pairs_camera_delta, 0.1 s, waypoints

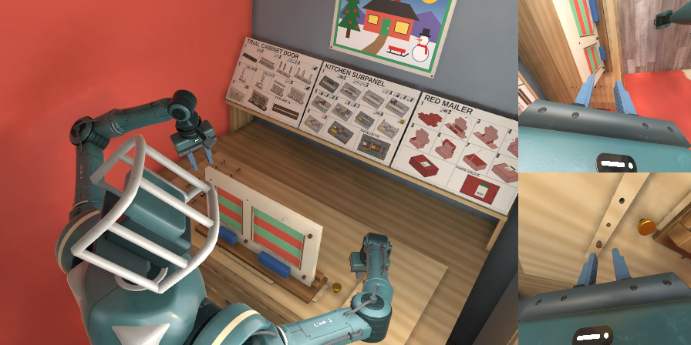R 336 326 1343, 4 59 80, -100 4 2, 27. L -162 -29 1195, 13 66 74, -88 43 -22, 36. Base. Camera 1154, 3 -80 -61

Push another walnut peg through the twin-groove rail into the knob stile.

R: position x=+14 y=+0 z=+11 rotation rx=-2.5 ry=+3.9 rz=+8.5 | L: position x=+0 y=+0 z=+0 | base forward=+1 left=+0 turn_left=+0.0
